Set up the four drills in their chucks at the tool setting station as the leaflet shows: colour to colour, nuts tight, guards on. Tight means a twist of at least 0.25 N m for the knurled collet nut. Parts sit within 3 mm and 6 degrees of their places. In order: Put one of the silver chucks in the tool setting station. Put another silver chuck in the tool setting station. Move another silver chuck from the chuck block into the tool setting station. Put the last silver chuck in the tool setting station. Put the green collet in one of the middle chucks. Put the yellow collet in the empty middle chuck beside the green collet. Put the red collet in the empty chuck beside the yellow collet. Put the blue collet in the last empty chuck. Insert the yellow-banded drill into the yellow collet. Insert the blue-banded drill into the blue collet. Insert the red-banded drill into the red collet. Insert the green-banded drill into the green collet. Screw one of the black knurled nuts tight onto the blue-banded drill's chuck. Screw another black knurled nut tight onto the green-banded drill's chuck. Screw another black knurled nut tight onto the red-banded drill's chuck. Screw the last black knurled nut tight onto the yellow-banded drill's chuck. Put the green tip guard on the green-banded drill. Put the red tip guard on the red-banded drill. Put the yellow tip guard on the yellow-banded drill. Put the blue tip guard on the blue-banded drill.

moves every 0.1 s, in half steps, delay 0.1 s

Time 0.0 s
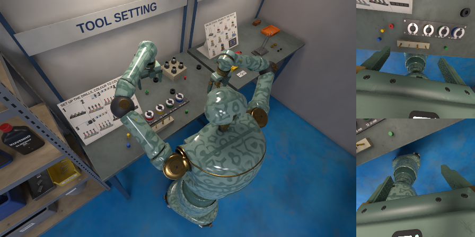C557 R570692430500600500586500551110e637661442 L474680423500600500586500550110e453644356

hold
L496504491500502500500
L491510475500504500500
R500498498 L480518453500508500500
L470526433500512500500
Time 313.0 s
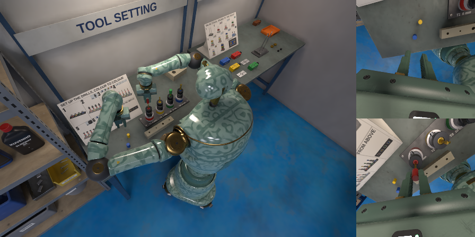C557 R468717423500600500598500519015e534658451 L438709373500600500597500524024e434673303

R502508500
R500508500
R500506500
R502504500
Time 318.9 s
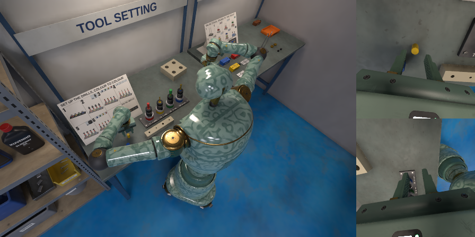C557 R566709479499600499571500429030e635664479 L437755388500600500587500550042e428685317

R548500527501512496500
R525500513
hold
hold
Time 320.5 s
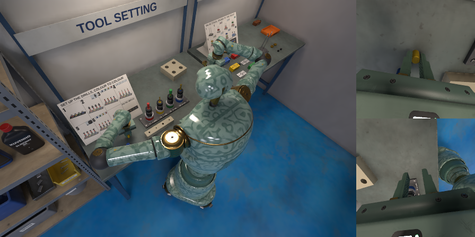C557 R574709485501600500565499424030e643670475 L436763388500600500587500550017e428688319

L502480498
L502456500e500478492
L505428505500498500500e500466498
L510406510500496500500
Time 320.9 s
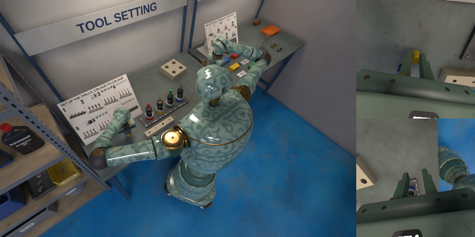C557 R574709484501600500565499424030e643670475 L436757388499600500587500550017e428686318

L521392520500496498500
L531386530498494498500
L544392544498494500500
L557404558498494500500
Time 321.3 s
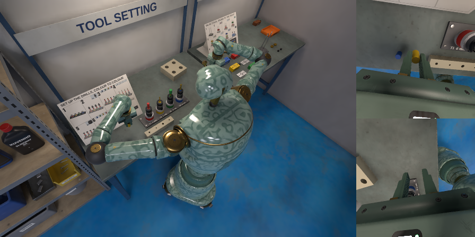C557 R574709484501600500565499424030e643670475 L441733394499600501585500553017e428677321

L570420569500494498500
L577434576500494498500
L582450581500496500500
L585462585502496500500
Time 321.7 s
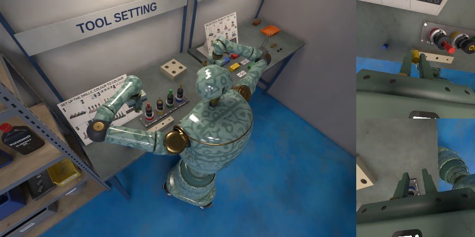C557 R574709484501600500565499424030e643670475 L457717409499600499582501557017e428664339

L588474588502494500500
L590484588502494500500
L585496583
L575504574504496499500
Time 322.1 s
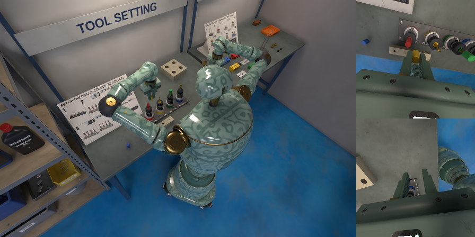C557 R574709485501600500565499424030e643670475 L476712428499600499580502560017e437655364

L554514552
L530522528
L510518510
hold
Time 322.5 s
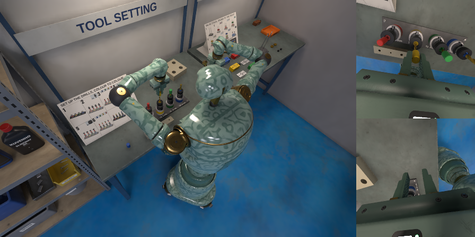C557 R574709485501600500565499424030e643670475 L486715438499600500579501561017e445654378

hold
hold
L500500500
L500504498498500498500
L500508498
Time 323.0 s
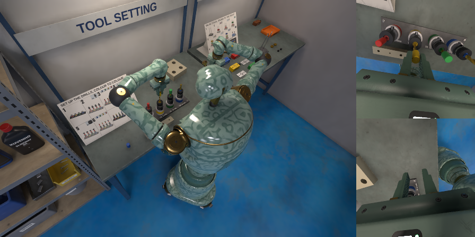C557 R574709485501600500565499424030e643670475 L486715438499600501579500561017e445655378

L498508498
L500506498
L500504498
L500502500
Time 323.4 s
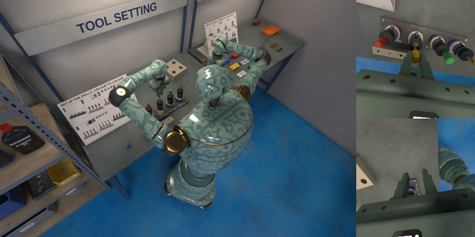C557 R574709485501600500565499424030e643670475 L486717438500600500579500561017e444656378

L500502500
L500504500
L502504498
L502504498
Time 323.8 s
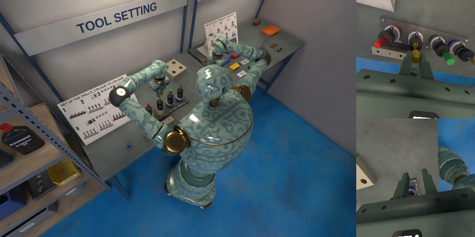C557 R574709485501600500565499424030e643670475 L485718438500600500579500561017e444657379

L500506498
L500508500
L500510500
L500510500
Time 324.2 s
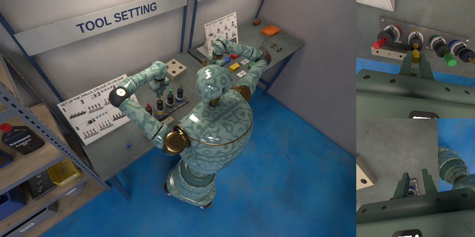C557 R574709485501600500565499424030e643670475 L486719438500600499579500561017e444657379

L502510498
L502510498
L500510498
L500510500
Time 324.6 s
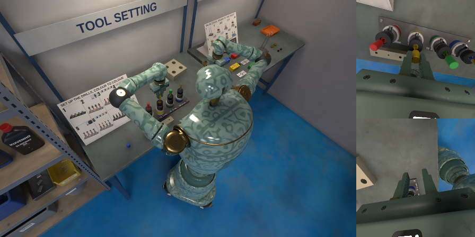C557 R574709485501600500565499424030e643670475 L486722438500600500579500561017e444659379

L500508500
L502506500
L502504498
L500504498
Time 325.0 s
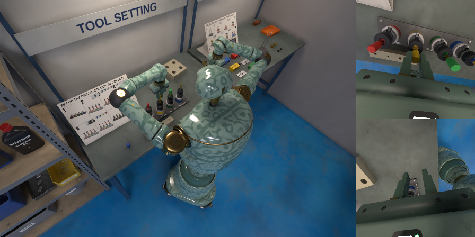C557 R574709485501600500565499424030e643670475 L486724438500600499579500561017e443660380

L500504500
L500504500
hold
L500504498
